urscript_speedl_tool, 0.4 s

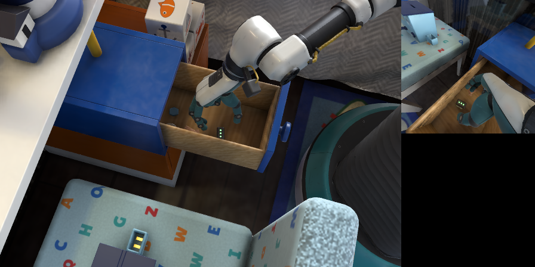R 39 854 347, 20 92 -33, -98 19 -6, 60, tips 15 9 124, 23 84 125, 6 85 125, -10 41 66, -21 39 59. Camera 1370, -1 94 35, 100 1 0

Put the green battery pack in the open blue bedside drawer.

speedl(in_tool([0.045, -0.027, -0.123, 0.00, 0.00, 0.00]), a=5)
rq_move(96)
set_thumb([0.000, 0.000, 0.000])
set_index([0.000, 0.000, 0.000])
set_middle([0.000, 0.000, 0.000])
set_ring([0.000, 0.000, 0.000])
set_little([0.000, 0.000, 0.000])
